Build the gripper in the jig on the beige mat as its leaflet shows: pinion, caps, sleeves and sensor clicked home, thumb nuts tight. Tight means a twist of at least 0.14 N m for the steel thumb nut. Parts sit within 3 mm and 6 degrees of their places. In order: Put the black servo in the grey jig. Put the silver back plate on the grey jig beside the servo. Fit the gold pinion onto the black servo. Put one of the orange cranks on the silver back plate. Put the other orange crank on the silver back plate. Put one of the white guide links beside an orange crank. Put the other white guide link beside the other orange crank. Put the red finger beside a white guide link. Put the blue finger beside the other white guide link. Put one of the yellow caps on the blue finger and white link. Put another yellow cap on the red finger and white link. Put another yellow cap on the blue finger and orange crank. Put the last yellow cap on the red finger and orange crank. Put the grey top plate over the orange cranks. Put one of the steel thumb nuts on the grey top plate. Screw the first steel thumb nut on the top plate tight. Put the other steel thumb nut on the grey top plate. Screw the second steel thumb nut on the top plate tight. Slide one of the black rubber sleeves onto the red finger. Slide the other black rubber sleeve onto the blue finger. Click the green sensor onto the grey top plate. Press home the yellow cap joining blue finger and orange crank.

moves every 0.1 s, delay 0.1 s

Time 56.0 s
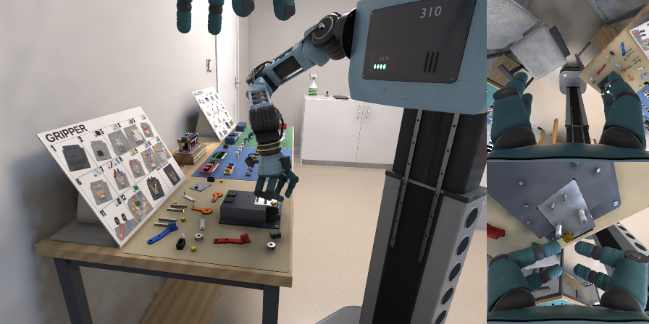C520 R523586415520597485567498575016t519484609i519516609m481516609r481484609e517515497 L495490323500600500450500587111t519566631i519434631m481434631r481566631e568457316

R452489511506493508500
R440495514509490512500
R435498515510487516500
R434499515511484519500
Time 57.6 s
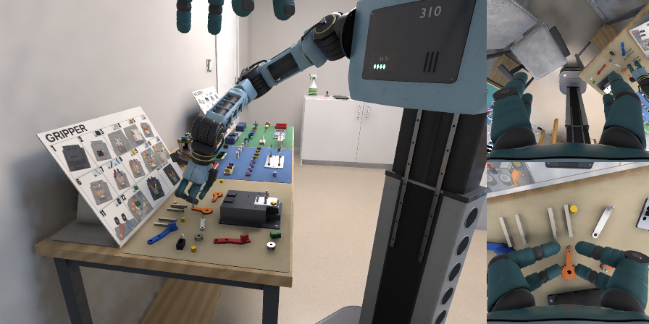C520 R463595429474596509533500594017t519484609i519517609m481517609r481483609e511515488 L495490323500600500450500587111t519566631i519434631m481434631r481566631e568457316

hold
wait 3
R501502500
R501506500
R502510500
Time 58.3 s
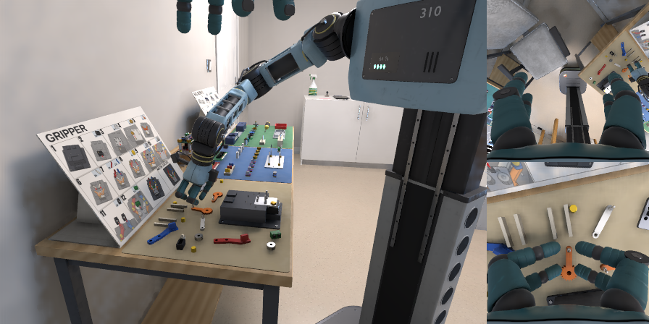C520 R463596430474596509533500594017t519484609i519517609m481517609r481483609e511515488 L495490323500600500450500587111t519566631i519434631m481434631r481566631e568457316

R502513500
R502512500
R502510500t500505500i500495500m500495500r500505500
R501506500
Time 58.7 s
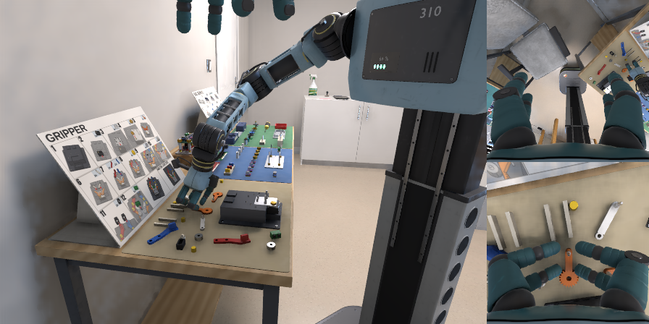C520 R463600430474596509533500594016t519484609i519516609m481516609r481484609e511517487 L495490323500600500450500587111t519566631i519434631m481434631r481566631e568457316

Rt500505500i500495500m500495500r500505500
R501501500t500505500i500495500m500495500r500505500
Rt500505500i500495500m500495500r500505500
Rt500505500i500495500m500495500r500505500
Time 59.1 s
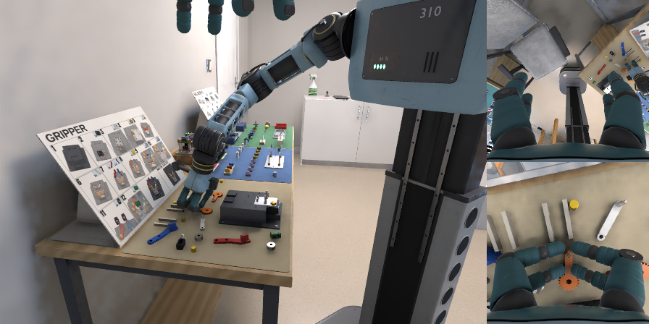C520 R463601430474596509533500594003t519491609i519510609m481510609r481490609e511517486 L495490323500600500450500587111t519566631i519434631m481434631r481566631e568457316

Rt500505500i500495500m500501500r500503500
R501500500501500500500t500501500i500499500m500499500r500501500
Rt500501499i500498498m500497498r500503498
Rt500500498i500499498r500502498
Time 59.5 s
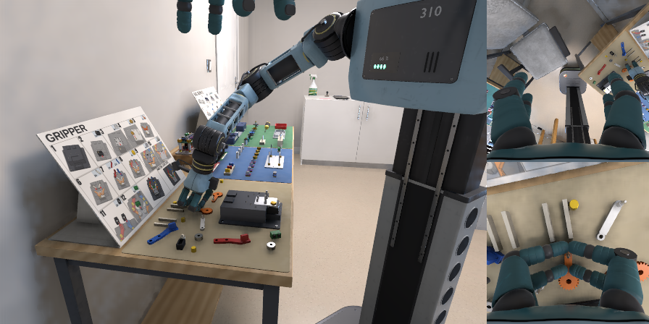C520 R463601430474596509533500594000t519494609i519508609m481509609r481492609e511517486 L495490323500600500450500587111t519566631i519434631m481434631r481566631e568457316

Rt500502498i500497498m500496498r500503498
Ri500498499
R501499500
R501495500
R502489500t500501500
R502477499
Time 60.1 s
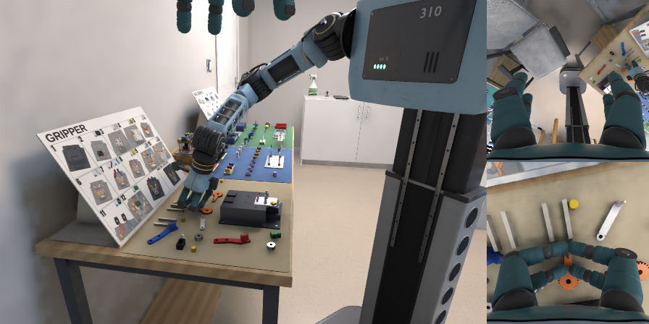C520 R463601430474596510533500594000t519494608i519507609m481509609r481491609e511517486 L495490323500600500450500587111t519566631i519434631m481434631r481566631e568457316

R503465499
R508453497500497500500
R516448494500493500500
R534458488500484500500t500501499
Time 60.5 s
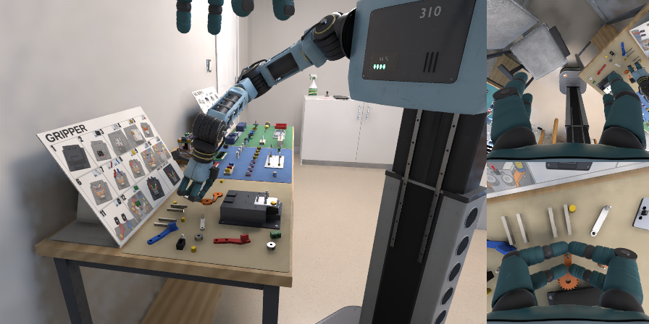C520 R464591429474596509532500595000t519494609i519507609m481509609r481491609e511513489 L495490323500600500450500587111t519566631i519434631m481434631r481566631e568457316

R550474482500476500500
R561489479501466500500
R564496478501460499500
R563499479501461499500
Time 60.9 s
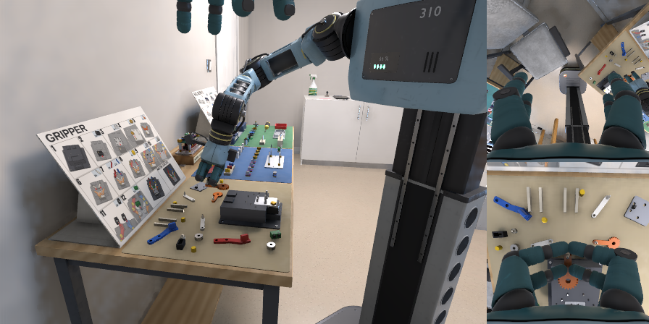C520 R477580424471596502509500600000t519494609i519507609m481509609r481491609e512509495 L495490323500600500450500587111t519566631i519434631m481434631r481566631e568457316

R561500479500466499500
R553501481500474499500
R544503484500480499500
R529506489500487499500
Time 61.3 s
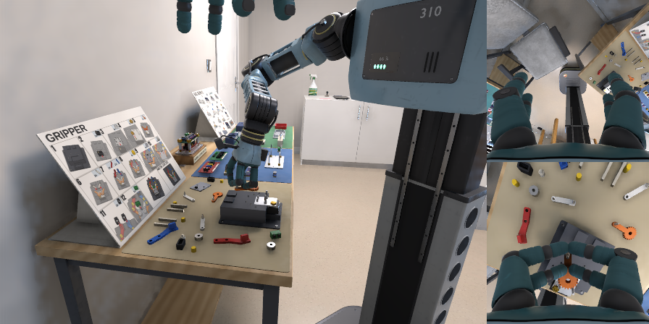C520 R499580416473596491465499594000t519494609i519507609m481509609r481491609e514510496 L495490323500600500450500587111t519566631i519434631m481434631r481566631e568457316

R517508494
R508507498
hold
hold
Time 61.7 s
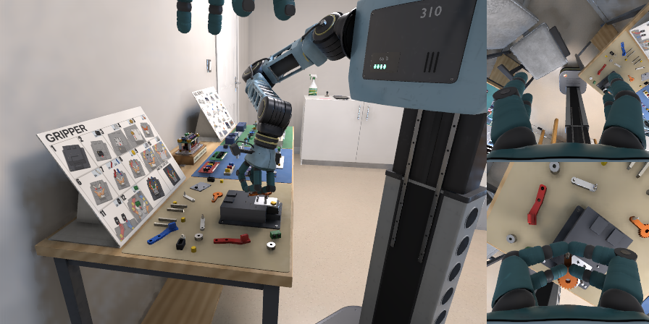C520 R505582414475596489457499590000t519494609i519507609m481509609r481491609e514512495 L495490323500600500450500587111t519566631i519434631m481434631r481566631e568457316

hold
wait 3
R500500500500500499500
R500501500500499498500
R499503500499499497500
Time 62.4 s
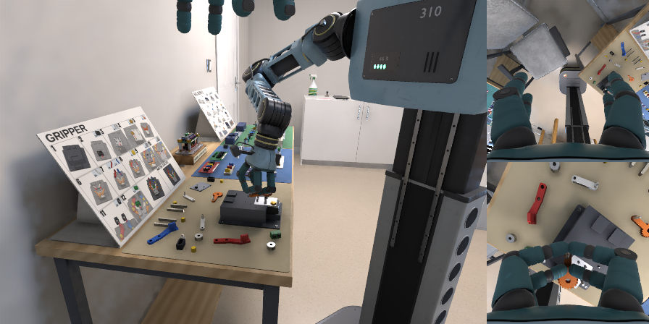C520 R505583414476596488457500590000t519494609i519507609m481509609r481491609e514512495 L495490323500600500450500587111t519566631i519434631m481434631r481566631e568457316

R500503501499499496500
R500503501
R501504500
R501505500
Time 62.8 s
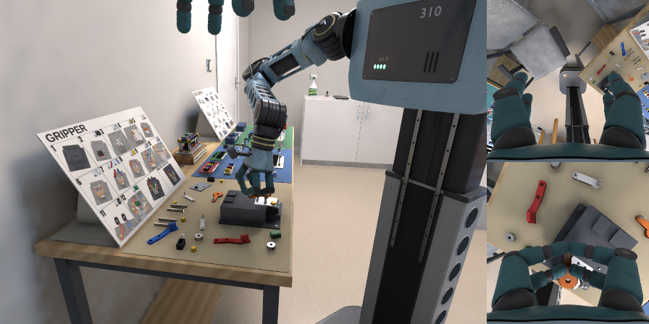C520 R504584414479597487456503590000t519494609i519507609m481509609r481491609e514511495 L495490323500600500450500587111t519566631i519434631m481434631r481566631e568457316

R501507500
R501507500
R501508500e498501496
R502508500
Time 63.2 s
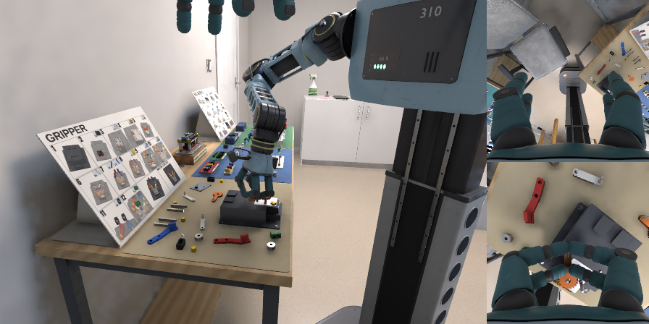C520 R504587414480597487456502590000t519494609i519507609m481509609r481491609e514512495 L495490323500600500450500587111t519566631i519434631m481434631r481566631e568457316

R501507500i500499499
R501506500
R501504500
R502504500
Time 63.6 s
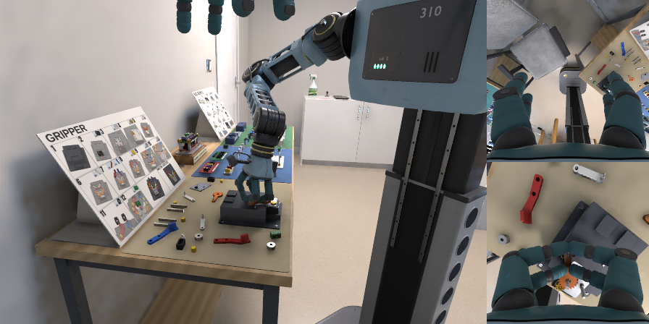C520 R504589414480597487456503590000t519494609i519507609m481509609r481491609e514513494 L495490323500600500450500587111t519566631i519434631m481434631r481566631e568457316

R502503500
R501503500
R501502500
R501502500i500498499
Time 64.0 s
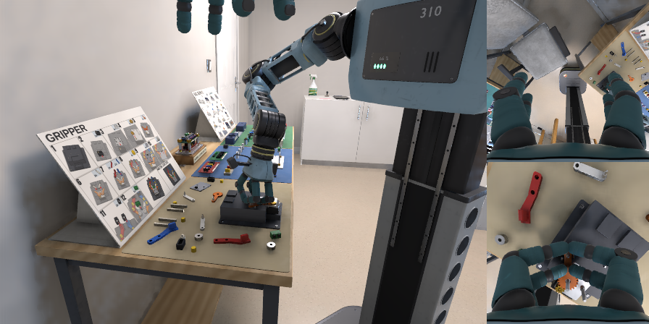C520 R505590414480597487456503590000t519494609i519507609m481509609r481491609e514513494 L495490323500600500450500587111t519566631i519434631m481434631r481566631e568457316

hold
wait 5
R501499500t500500499i500499499m500497498r500503498
Rt500496500i500503500m500501499r500500499
R501498500t500493501i500506501m500504500r500496500
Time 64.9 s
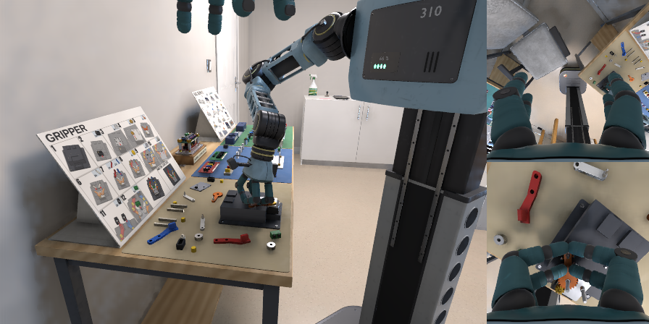C520 R505591414480597487456503590000t519494609i519507609m481509609r481491609e514513494 L495490323500600500450500587111t519566631i519434631m481434631r481566631e568457316

Rt500493501i500507501m500505500r500495500
Ri500505500r500495500
Rm500503500
hold
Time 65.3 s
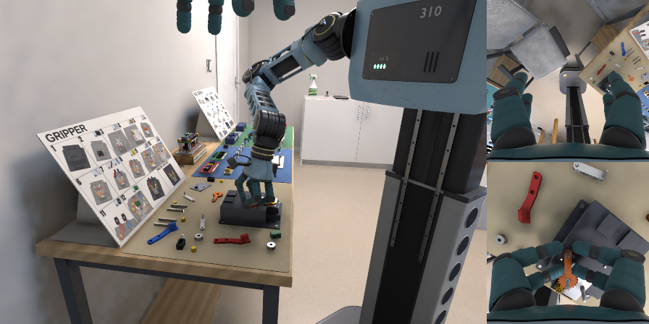C520 R505590414480597487456503590012t519486610i519514609m481514609r481486609e514513494 L495490323500600500450500587111t519566631i519434631m481434631r481566631e568457316

R501499500
R501495500
R500490501500499500500t500497499i500503500m500503500r500497500
R494486507500494499500
R487485514500486498500t500498500i500502500m500502500
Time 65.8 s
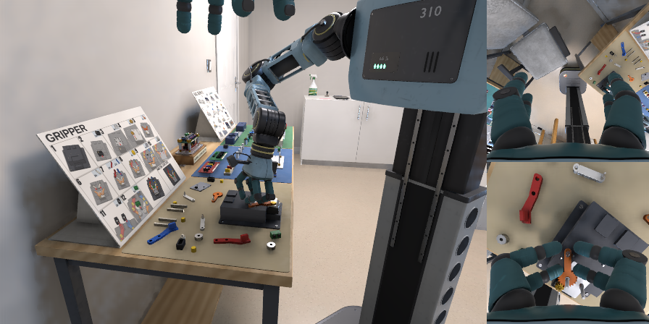C520 R504589415480597487456503590015t519485609i519515609m481515609r481485609e514513494 L495490323500600500450500587111t519566631i519434631m481434631r481566631e568457316

R476489526500476496500
R466493535499467494500
R458497542499459493500
R454498544499454493500
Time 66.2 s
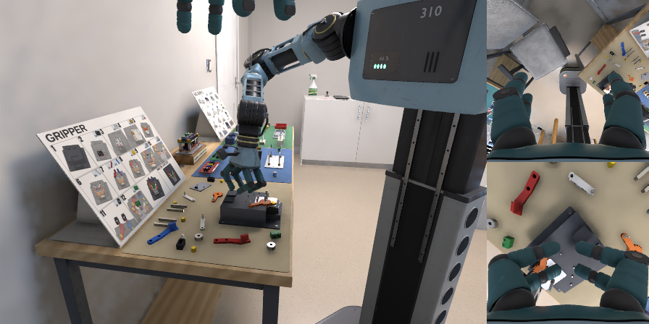C520 R494585425492598482428506569017t519484609i519517609m481517609r481483609e516500503 L495490323500600500450500587111t519566631i519434631m481434631r481566631e568457316

R454501544500454493500
R457505541501459494500
R469516530501470495500
R482526518501481497500
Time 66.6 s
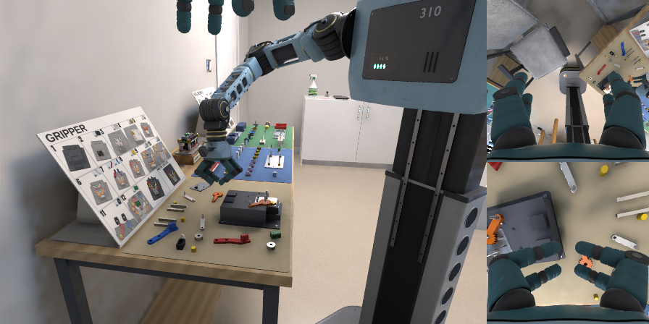C520 R479587439508598482405513527017t519484609i519517609m481517609r481483609e516498504 L495490323500600500450500587111t519566631i519434631m481434631r481566631e568457316

R493528508
R499522503
R501512501
R502505500
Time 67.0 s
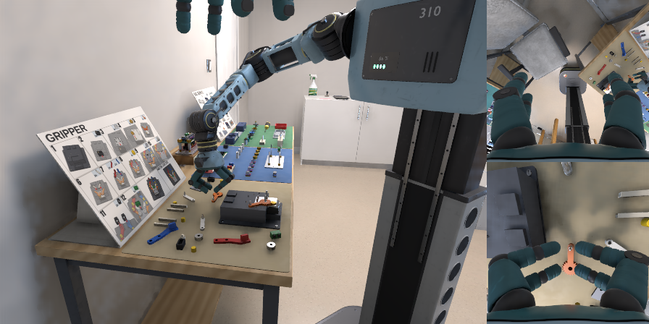C520 R477595442511598483403515520017t519484609i519517609m481517609r481483609e515502501 L495490323500600500450500587111t519566631i519434631m481434631r481566631e568457316

hold
hold
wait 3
R501502500
R501505500
